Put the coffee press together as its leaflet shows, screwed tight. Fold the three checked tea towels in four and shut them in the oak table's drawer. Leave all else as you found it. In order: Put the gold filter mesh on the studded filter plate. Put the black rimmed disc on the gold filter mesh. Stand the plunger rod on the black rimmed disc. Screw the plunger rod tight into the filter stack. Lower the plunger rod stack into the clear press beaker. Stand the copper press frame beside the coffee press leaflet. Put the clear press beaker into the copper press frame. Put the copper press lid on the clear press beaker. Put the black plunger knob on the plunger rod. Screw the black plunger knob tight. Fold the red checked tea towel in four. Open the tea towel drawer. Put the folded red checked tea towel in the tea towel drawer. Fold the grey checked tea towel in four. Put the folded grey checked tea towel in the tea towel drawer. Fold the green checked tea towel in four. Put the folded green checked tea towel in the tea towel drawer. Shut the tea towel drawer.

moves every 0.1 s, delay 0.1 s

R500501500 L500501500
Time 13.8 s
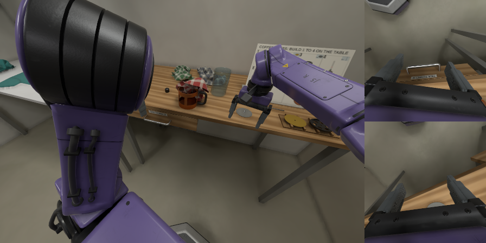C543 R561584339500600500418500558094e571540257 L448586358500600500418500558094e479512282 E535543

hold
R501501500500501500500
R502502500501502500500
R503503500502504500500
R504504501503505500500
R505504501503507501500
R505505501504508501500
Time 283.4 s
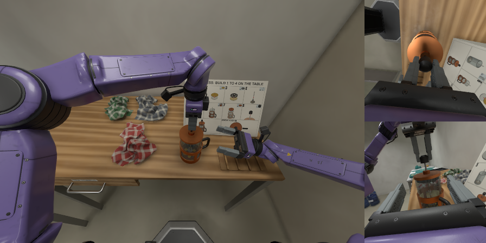C545 R535599324403483517518500598094e631568255 L510587329500600500517500599028e435532291 E500545

L500507501499559500500
L500507501499559501500
L500507501500559501500
L500507500500559500500
L499507500500559500500
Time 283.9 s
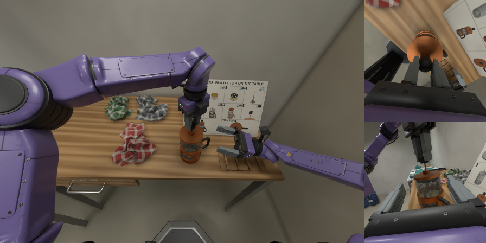C545 R535599324403483517518500598094e631568254 L510587329500600500586500551028e434533292 E500545

L499507501500559500500
L500507501500559501500
L500507501500559501500
L500507501500559501500
L499507501500559500500
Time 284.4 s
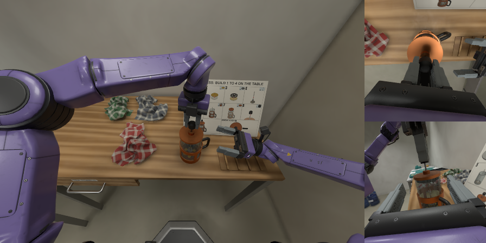C545 R535599324403482517518500598094e631568254 L510587329500600500594500467028e434534293 E500545

L499507501500559500500
L500506501500556500500
L500506501500540501500
hold
L500506501500507500500
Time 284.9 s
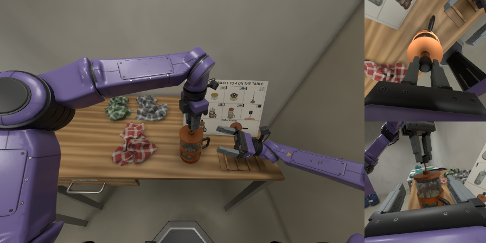C545 R535599324403482517518500598094e631568254 L509587329500600500540500409028e434535293 E500545

hold
hold
L500506501500511500500
L500506501500521500500
L500506501500530500500
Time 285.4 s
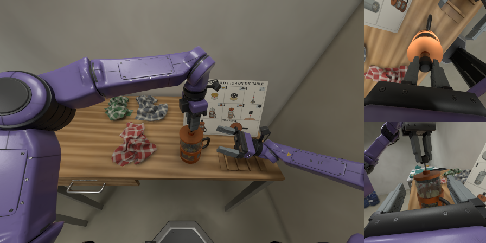C545 R535599324403482517518500598094e631568254 L510587329500600500533500406028e434535293 E500545

L500506501500532500500
L500506501500532500500
L500506501500532500500
L500506501500532500500
L500506501500532500500
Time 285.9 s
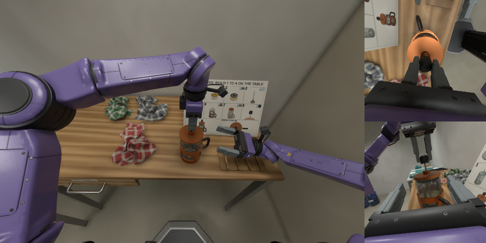C545 R535599324403482517518500598094e631568254 L510587329500600500489500401028e434535294 E500545

L500506501500533500500
L500506501501533500500
L500506501501533500500
L499506501500530500500
L499506501500522500500
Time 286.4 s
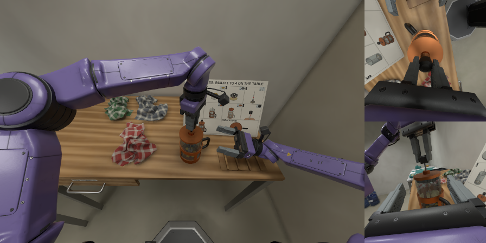C545 R535599324403482517518500598094e631568254 L510587329500600500444500417028e433535294 E500545

hold
hold
hold
L500508501
L500509501
L500511501
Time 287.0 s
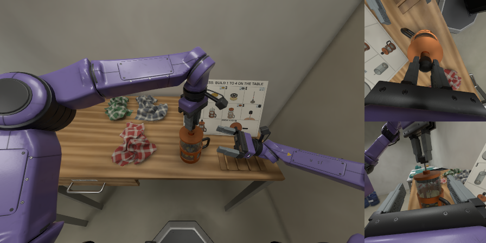C545 R535599324403482517518500598094e631568255 L509587329500600500430500429028e433535294 E500545

L500512501500501500500
L500513501500506500500
L500513501500511500500
L500512501500516500500
L500512502499517501500
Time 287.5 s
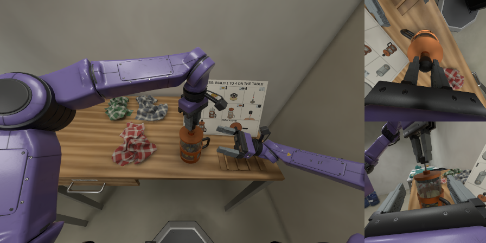C545 R535599324403482517518500598094e631568255 L510587329501600501425501434028e433536294 E500545

L500512502499517501500
L500512502499517501500
L500512501500518500500
L499512501500518500500
L500512501499518501500
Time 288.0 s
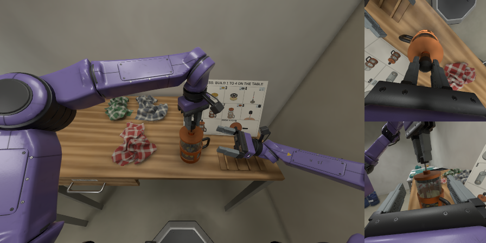C545 R535599324403483517518500598094e631568255 L510587329501600501411501454028e433536294 E500545

L500512501499517501500
L500512502499517501500
L499512502500517500500
L499512502500518500500
L499512502500518501500
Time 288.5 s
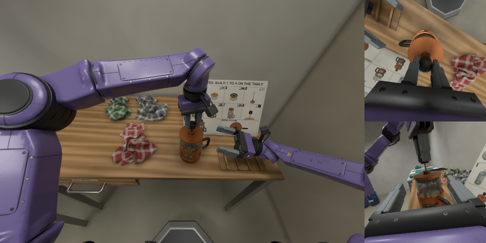C545 R535599324403482517518500598094e631568255 L510587329501600501403501476028e433536294 E500545

L500512502499518501500
L500512502499517501500
hold
hold
hold
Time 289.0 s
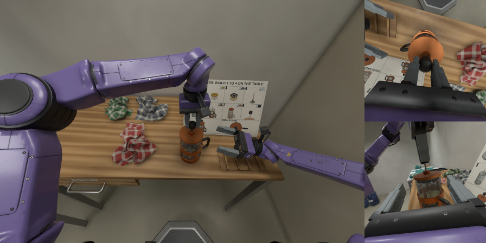C545 R535599324403482517518500598094e631568255 L510587329501600501400501497028e433536294 E500545

hold
L499514501499502501500
L499515501
L499516501499506501500
L499516502499510500500
L499515502499513500500
L499514502499514500500
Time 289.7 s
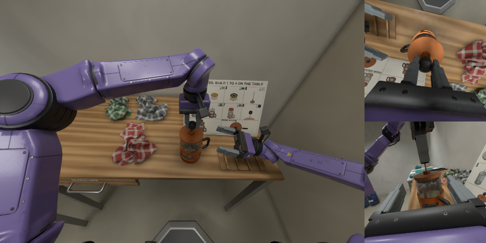C545 R535599324403482517518500598094e631568255 L510588329501600501400501503029e433536295 E500545

L499513501500514501500
L500512501500515501500
L500512502500514501500
L500511502499514501500
L499511502499510500500
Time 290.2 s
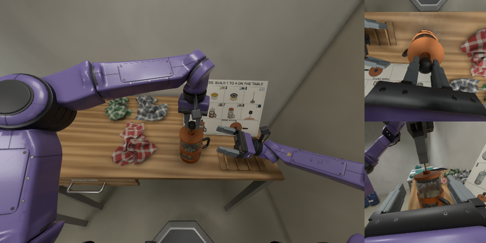C545 R535599324403482517518500598094e631568255 L510589329501600501402500522029e433536295 E500545

hold
hold
hold
L500506502500501501523
L500502501
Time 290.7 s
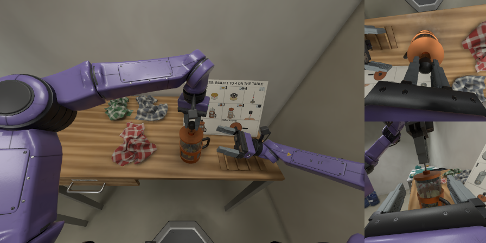C545 R535599324403482517518500598094e631568255 L510589329501600501404501530028e433537295 E500545

L500497501
hold
hold
hold
L500501501
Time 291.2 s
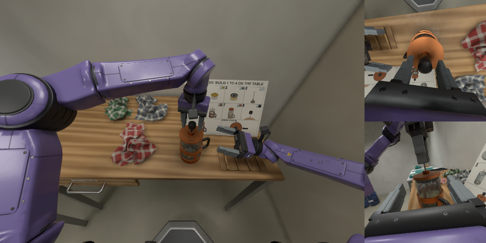C545 R535599324403482517518500598094e631568254 L509589329500600501405500530051e433536294 E500545

hold
hold
hold
R506490490500500500462 L499492500
R511479481 L499483500
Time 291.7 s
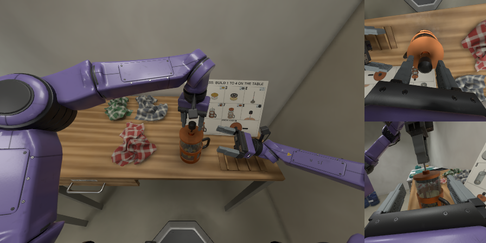C545 R535599324403482517518500598094e631568254 L509588329500600501405500530051e433536294 E500545

R515468472500499501500e510574428 L500473499
R516464468e499581431 L501470496
R516471472501498496500 L497470495
R511483480502494488500 L489473494
R504493487503489482500 L483475493
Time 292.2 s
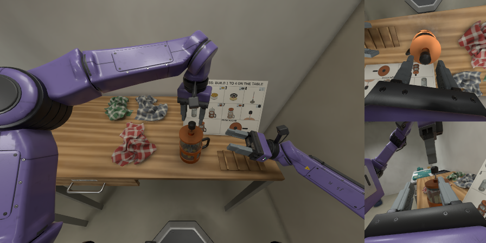C545 R541587314403482517517500599056e632592230 L509578329500600501405500530051e434532291 E500545

R501497489503486480500 L481476492
R502497490504486480500 L485482493
R503497489504486480500 L492489495
R503497489504486480500
R503497490503486480500
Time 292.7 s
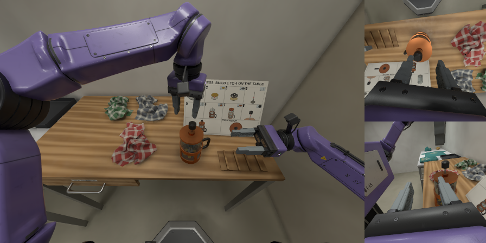C545 R543584308400510499499493600056e634586233 L503568325500600501405500530051e430528287 E500545

R504497490503487480500
R504497490503487480500
R505497489504487480500
R505497490504486480500
R506497490504486480500
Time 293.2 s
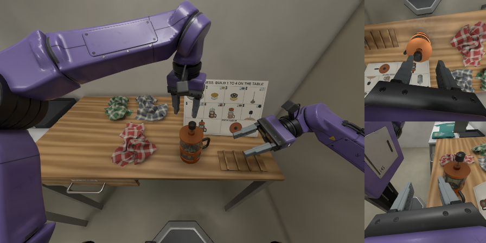C545 R545583304410539481476492597056e634575241 L503568325500600501405500530051e430528287 E500545

R506497490503486480500
R506496490503487480500
R506496491503487480500
R505497494506486482500
R504500497509484486500
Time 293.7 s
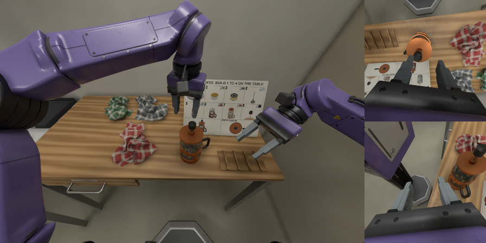C545 R548580299431565468456497590056e631563249 L503568325500600501405500530051e430528287 E500545

R502502501512482490500
R502503503513481492500
R502504503513481493500
R502503504513482493500
R501503504513482493500
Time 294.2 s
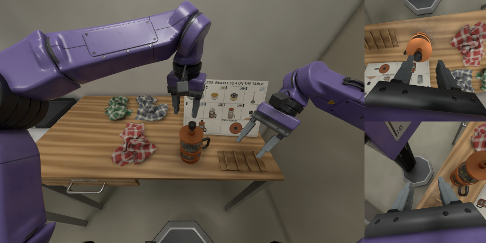C545 R549581299452580465434493574056e627553254 L503568325500600501405500530051e430528287 E500545

R501503504513482492500
R501503504513482492500
R502502505513482492500
R502502505513482492500
R502502505513482492500e494494507
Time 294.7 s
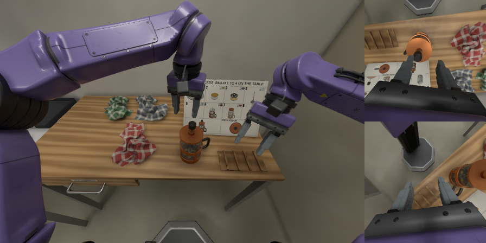C545 R550582301471591471415489552056e623547258 L503568325500600501405500530051e430528287 E500545

R501502505513482492500
R501502505513482493500
R501502506513482493500
R501502506513482493500
R501502506513482492500
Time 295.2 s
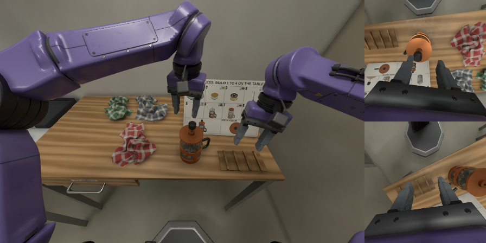C545 R550582304488598484403492525056e621544260 L503568325500600500405500530051e430528287 E500545

R501502506513482492500
R500501505511486494500
hold
R500500501503497499500
hold
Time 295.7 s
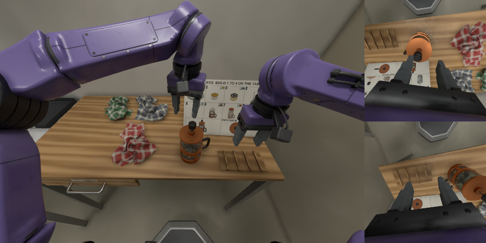C545 R551582306500600499400500501056e620543261 L503568325500600500405500530051e430528287 E500545

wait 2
L500501500
L500501501500499499500
L501501503502497499500e500497497
L502500506504495499500
L503499508506493498500
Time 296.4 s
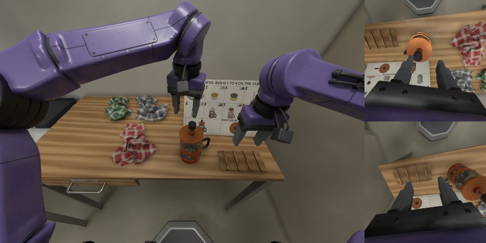C545 R551582306500600500400500501056e620543261 L503568326501600501404501529051e429528287 E500545

L504499510507491497500
L505498513509489496500
L507498516511487495500e499496496
L508496518513486494500e499494494
L510493519514484492500e499494493
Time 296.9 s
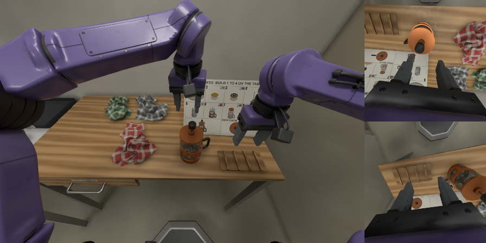C545 R551582306500600500400500501056e620543261 L505567330504599512401502516051e429527286 E500545

L512490520515483490500e498495494
L514489522515481487500e497496495
L515486523515481484500e497495494
L517483523515480481500e496495494
L519479523516480478500e495495493
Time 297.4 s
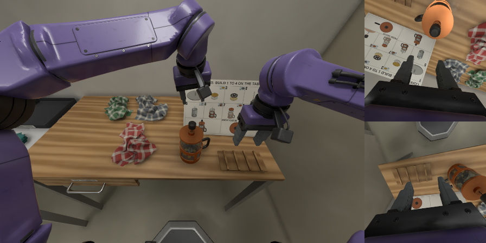C545 R551582306500600500400500501056e620543261 L510563339513593535402517491051e429524283 E500545

R500501500 L521476522516481475500e495495493
L522473523516483472500e493495493
L523469523515485468500e492496494
L523466523515488465500e490498495
L522462523516492463500e488500496
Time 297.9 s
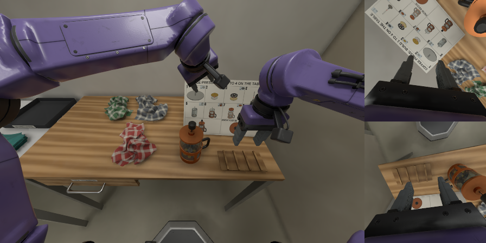C545 R551582306500600500400500501056e620543261 L519553349531574560420555474051e427522280 E500545

L521460522516497462500e486503498
L519459520516504462500e482506501
L516463514516511465500e479509504
L513471505515519470500e476513506
L510482493513525475500e474515507
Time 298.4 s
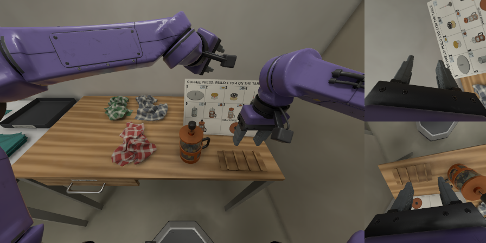C545 R551582306500600500400500501056e619543261 L528535359559533574463592488051e421523280 E500545

L507494480510530481500e473517506
L503505468506533488500
L498515456503536495500e472518502
L491522447499537501500e472516499
L484528439497537507500e473513495
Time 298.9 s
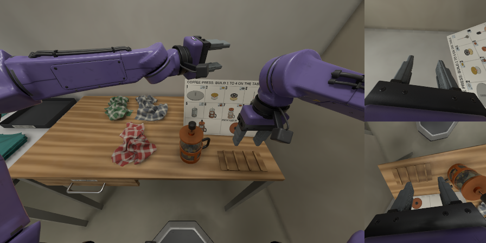C545 R551582306500600500400500501056e620543261 L531532350590505544489599510051e410530282 E500545

L475534436495535513500e474510491
L467537437494533518500e475509488
L459540441494529523500e476508486
L451542447494525528500e477507485
L444544455495520531500e478506484
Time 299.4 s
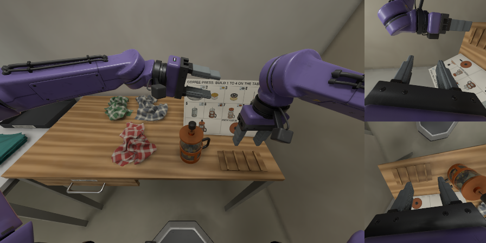C545 R551582306500600500400500501056e620543261 L521545324597523495477597511051e399534278 E500545

L438545463496515534500e479506484
L434546473498510536500e481506484
L431544482500506537500e483507485
L430541490502502536500e484507486
L430536496503499535500e486507487
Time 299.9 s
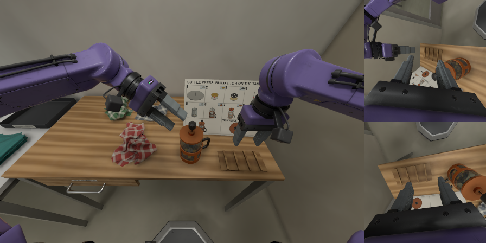C545 R551582306500600500400500501056e620543261 L495564308572564475437576515051e389538270 E500545

L431531502504496534500e487506487
L433525506506494532500e489506488
L437520509507493530500e490506490
L442515510507492527500e491506491
L447511510507492524500e492506492
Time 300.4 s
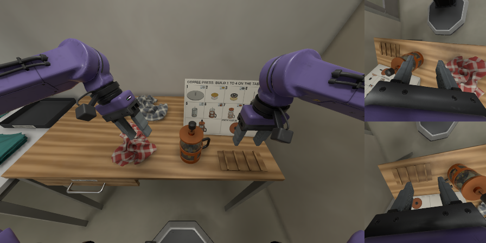C545 R551582306500600500400500501056e620543261 L466577309535592483408538513051e383541265 E500545

L453508510507492521500e493505492
L459505510507493518500e494504493
L466503508507494515500e496503494
L474501507506495511500e496503495
L481500505504496508500e497502497
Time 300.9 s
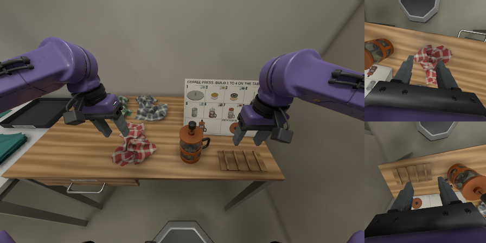C545 R551582306500600500400500501056e620543261 L446580313508600496400508504051e380544261 E500545

L488500503502498505500
L494501501501499503500
hold
L500501500
hold
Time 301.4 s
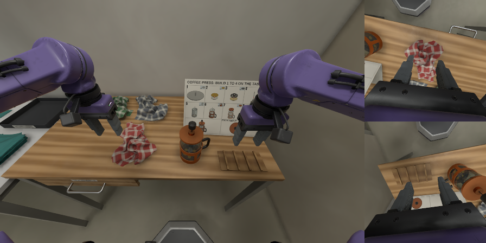C545 R551582306500600500400500501056e620543261 L440580314500600500400500500051e379544260 E500545

hold
B497500502
B489500510
B476500521
L499500496 B462499534
R498499495 B449498544
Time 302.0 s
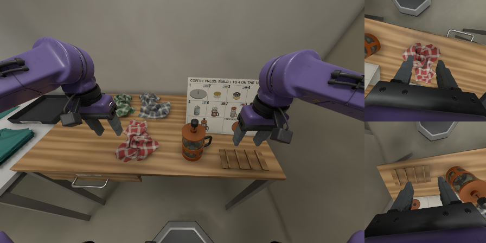C546 R551583306500600499400500501056e620543260 L440580314500600499400500500051e379544262 E500545

B440497552
L499500497 B435497555
R500501499500499500500 B433497557
R501501500 B435497556
B439497552
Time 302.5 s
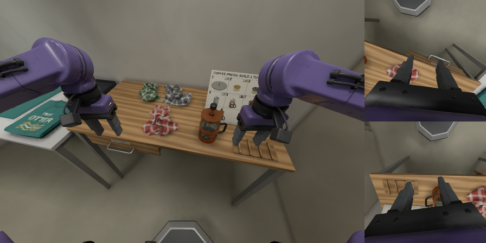C545 R550582306500600500400500500056e621543262 L440580314500600500400500501051e380544266 E500545

B447497545
B458498535
B472499523
R502503504 L502502504 B486499510
R503503504499501500500 B497500506
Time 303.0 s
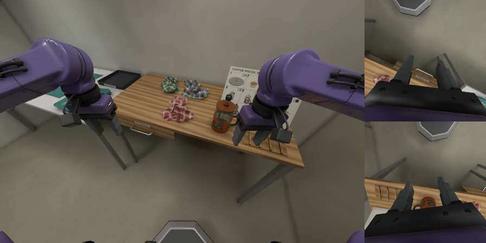C545 R550582307500600500400500500056e620543263 L440580315500600501400500501051e379545263 E500545

B502500511
B505500522
R498500500 B506500534
B508500545
B509500554
